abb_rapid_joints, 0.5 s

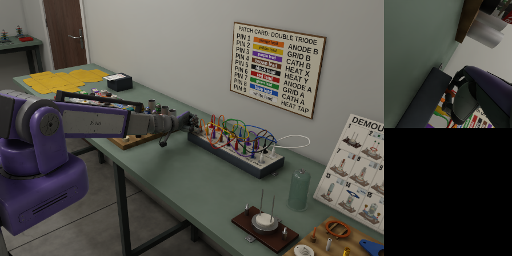R joints -10 66 113 -109 -25 35, 788 9 54, 58 -77 -26, 79 61 -4, 0, tips 15 37 104, 19 59 103, 7 32 70, -7 29 64, -17 31 57. Torso joints 714. Base. Camera -298 -803 708, 70 56 -43, 63 -78 1
MoveAbsJ [-9.7,66.4,113.4,-109.4,-25.1,34.7], vmax, fine, tool0;
g_MoveTo 0.0;
Set_thumb [15.4,37.3,104.1];
Set_index [19.1,59.5,103.3];
Set_middle [7.2,32.5,70.4];
Set_ring [-7.3,28.6,64.5];
Set_little [-17.1,30.6,57.1];
Set_torso [713.9];
Set_base [0.0,0.0,0.0];

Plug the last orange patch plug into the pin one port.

MoveAbsJ [-9.6,66.3,114.2,-109.6,-25.1,34.8], vmax, fine, tool0;
g_MoveTo 7.6;
Set_thumb [16.4,28.2,104.1];
Set_index [17.4,67.1,105.3];
Set_middle [6.3,35.5,85.4];
Set_ring [-8.3,29.6,74.0];
Set_little [-17.4,31.4,67.6];
Set_base [0.1,0.0,0.0];
